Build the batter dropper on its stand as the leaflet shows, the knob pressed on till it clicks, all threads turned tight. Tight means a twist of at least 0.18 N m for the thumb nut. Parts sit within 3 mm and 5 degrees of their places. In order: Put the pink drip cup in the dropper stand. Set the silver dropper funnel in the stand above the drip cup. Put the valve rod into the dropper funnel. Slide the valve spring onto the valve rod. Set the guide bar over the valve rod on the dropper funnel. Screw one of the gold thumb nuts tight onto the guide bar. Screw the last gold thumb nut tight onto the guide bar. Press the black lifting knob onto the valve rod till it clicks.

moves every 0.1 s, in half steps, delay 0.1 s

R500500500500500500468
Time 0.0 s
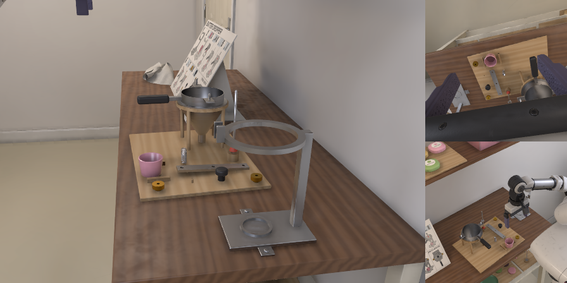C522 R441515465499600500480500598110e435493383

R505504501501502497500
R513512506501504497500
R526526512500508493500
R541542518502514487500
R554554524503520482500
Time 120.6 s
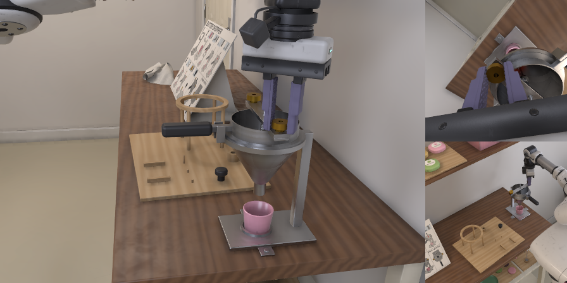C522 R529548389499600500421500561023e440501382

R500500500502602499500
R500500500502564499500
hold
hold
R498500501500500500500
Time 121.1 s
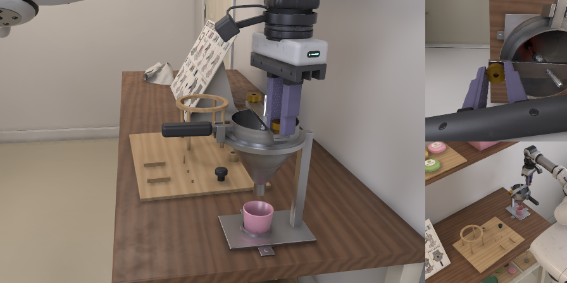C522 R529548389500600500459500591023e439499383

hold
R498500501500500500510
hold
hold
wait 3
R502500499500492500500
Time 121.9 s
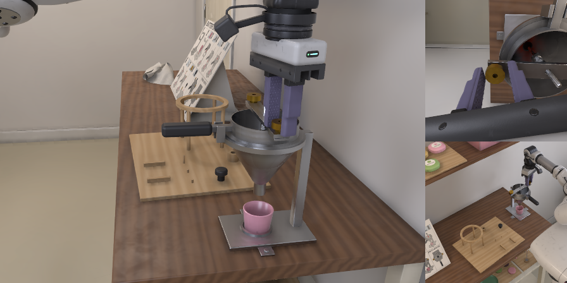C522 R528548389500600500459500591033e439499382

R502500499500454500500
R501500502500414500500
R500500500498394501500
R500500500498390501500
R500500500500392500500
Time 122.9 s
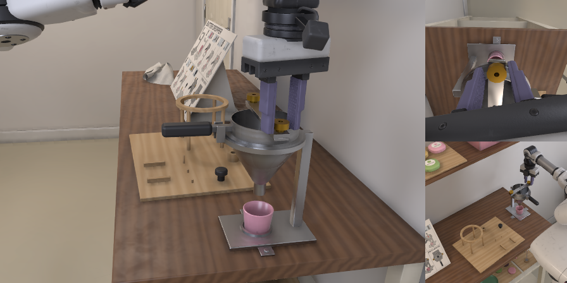C522 R529548389500600500414500449033e441505380

R500500500500390500500
R500500500500390500500
R500500500498392501500
R500500500498392501500
R500500500498390501500
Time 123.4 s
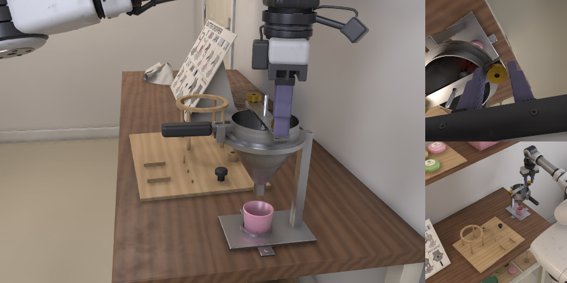C522 R529548389500600500509500400033e442509379

R500500500500390500500
R500500500500390500500
R500500500498392501500
R500500500498392501500
R500500500500390500500
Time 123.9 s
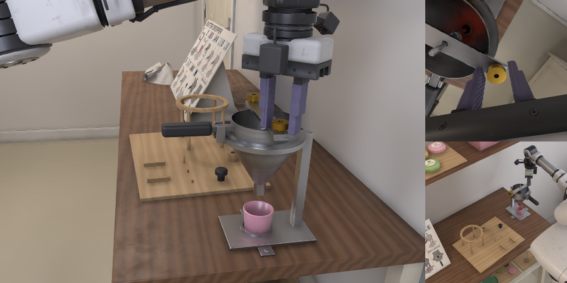C522 R529548389500600500590500457033e442512378

R500500500500390500500
R500500500498392501500
R500500500498392501500
R500500500498390501500
R500500500498390501500
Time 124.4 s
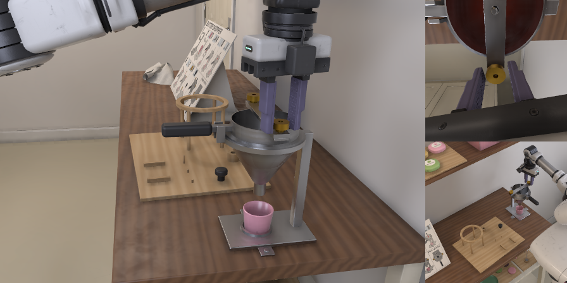C522 R529547389500600500583500556033e443514378

R500500500500390500500
R500500500500392500500
R500498500498400501500
R500500500498436501500
R500500500500476500500
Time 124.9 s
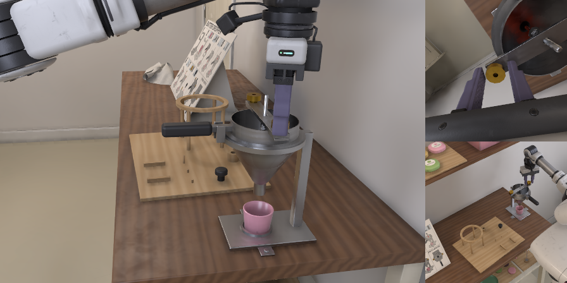C522 R529547389500600500509500600033e444515378

hold
R500500500
R500500500500502500467
hold
hold
hold
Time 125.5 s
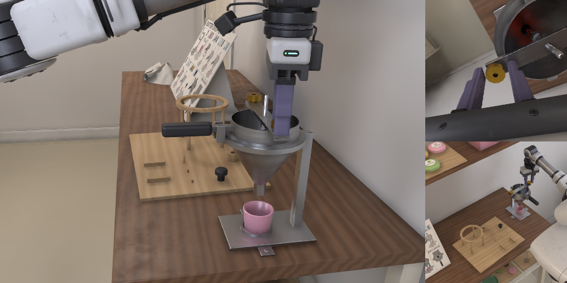C522 R529547389500600500508500600033e443515378

hold
hold
R501500502500506500500
R501500502500546500500
R501502502500588500500
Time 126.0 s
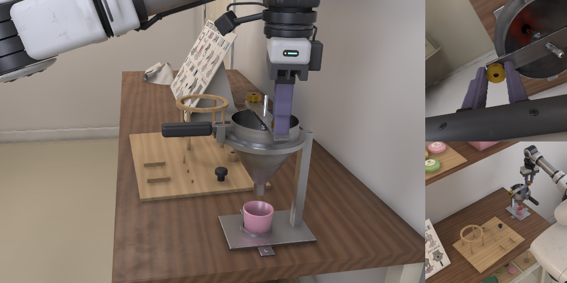C522 R529547389500600500510500600025e443515378

R500502500502604499500e494478501
R500502500502608499500
R500502500502610499500
R500502500502610499500
R501502502502610499500
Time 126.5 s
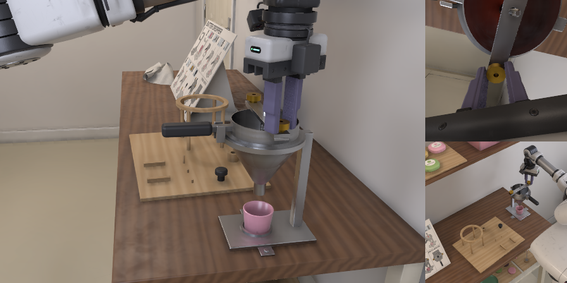C522 R529547389500600500591501542025e442511379

R501502502502608499500
R501502502502608499500
R500502500502610499500
R500502500501610497500
R500502500501610497500
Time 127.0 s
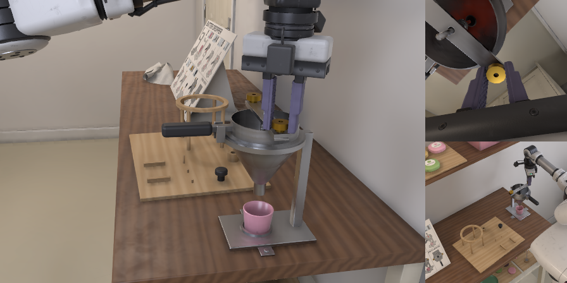C522 R529547389499600500583501444025e442508379

R500502500502610499500
R500502500500608500500
R500502500500608500500
R500502500502610499500
R501502502502610499500
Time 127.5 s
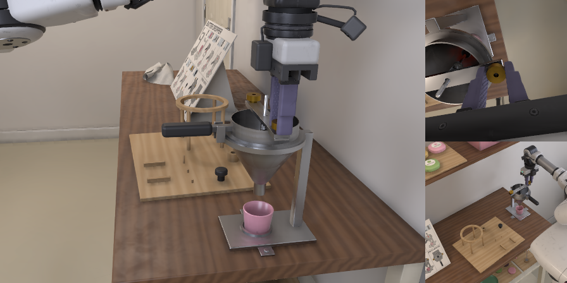C522 R529547389500600500505500400025e441506380

R500502500502610499500
R501502502502610499500
R500502500502608499500
R501502502502608499500
R501502502502610499500e500500500
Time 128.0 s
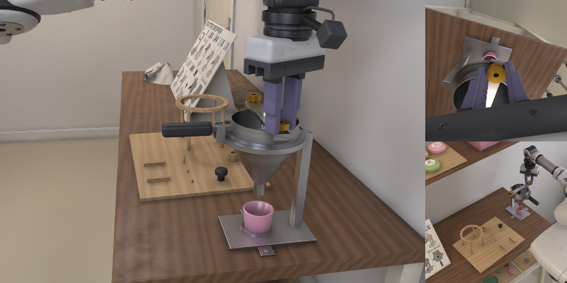C522 R529547389500600499411500454025e440501382

R501502502502610499500e502508496
R500502500502610499500e501512495
R500502500502610499500
R501502502503608498500
R501502502502608499500
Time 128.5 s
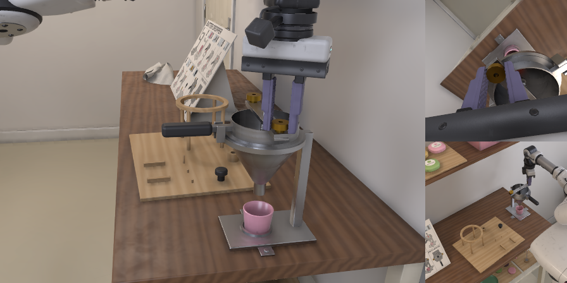C522 R529547389500600500415500553025e440501382

R500502500502602499500
R500502500500564500500
R500502500500522500500
hold
R501502502500500500500
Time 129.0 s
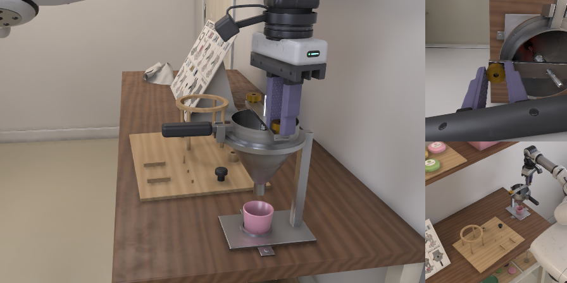C522 R529547389500600500459500591025e439499383

hold
R500502500500500500510
R500502500500498500508
hold
hold
R500500500500492500500
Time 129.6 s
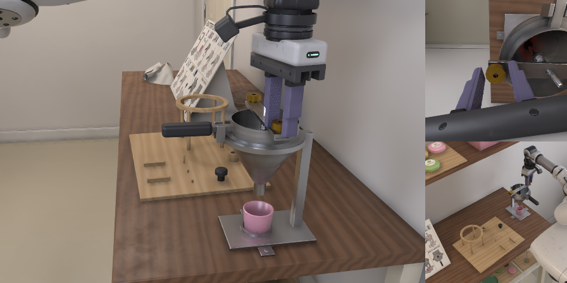C522 R529548389500600500459500591033e439499383

R500498500500454500500
R500498500500412500500
R500500500498394501500
R500500500498392501500
R500500500500392500500
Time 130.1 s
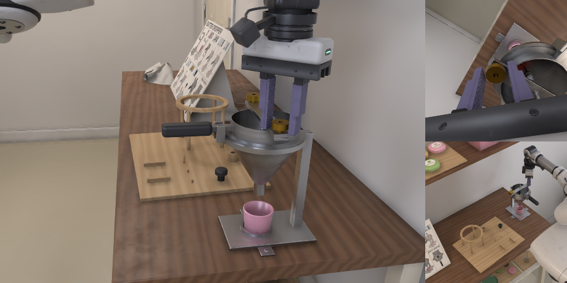C522 R529548389499600500408499539033e440502381

R500500500500390500500
R500500500497390499500
R500500500497392499500
R500500500498392501500
R500500500498390501500
